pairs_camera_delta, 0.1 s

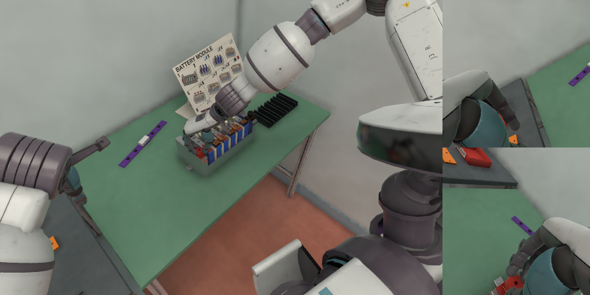R -78 3 928, 2 67 74, -97 -15 17, 15, tips 21 41 152, 34 76 155, 8 77 154. L -337 105 585, 2 66 75, 77 47 -43, 11, tips 22 -36 153, 23 -81 155, 9 -54 93. Base. Camera 850, -2 -66 -75

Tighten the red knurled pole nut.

R: position x=+1 y=+1 z=+0 rotation rx=+0.6 ry=+2.2 rz=+2.6 grip=-15 thumb thumb_x=+5 thumb_y=+21 thumb_z=-7 index index_x=-3 index_y=-14 index_z=-5 middle middle_x=+0 middle_y=-8 middle_z=-3 | L: position x=+0 y=+0 z=+0 grip=+1 thumb thumb_x=+0 thumb_y=+0 thumb_z=+0 index index_x=+0 index_y=+0 index_z=+0 middle middle_x=+0 middle_y=+0 middle_z=+0 | base forward=+0 left=+0 turn_left=+0.0
